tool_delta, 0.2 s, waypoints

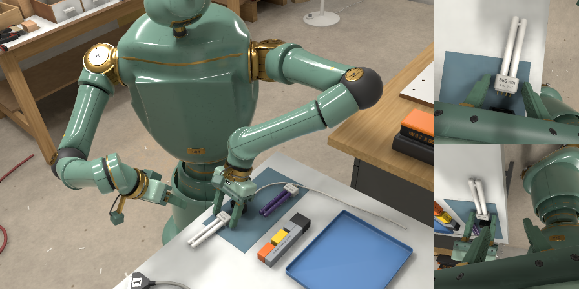R -182 763 715, 49 81 31, -79 27 55, 57. L -58 837 722, -31 91 -27, -65 0 76, 54. Camera 1655, -6 63 77, 100 9 0

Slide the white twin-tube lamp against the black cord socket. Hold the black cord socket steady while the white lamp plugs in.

R501486523493491528500 L502499496
